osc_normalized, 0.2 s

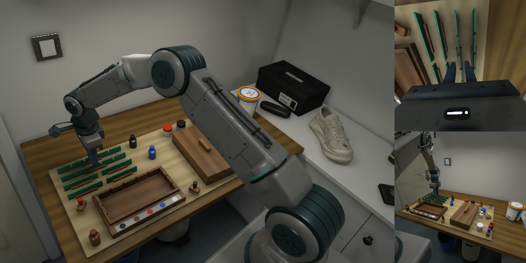R 678 140 65, -1 0 -100, 99 -12 -1, 20. Base. Camera -8 389 787, 52 -55 -65, -67 -74 9

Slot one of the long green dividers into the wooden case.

[0.011, -0.007, -0.022, 0.000, 0.000, 0.000, 0.63, 0.000, 0.000, 0.000]
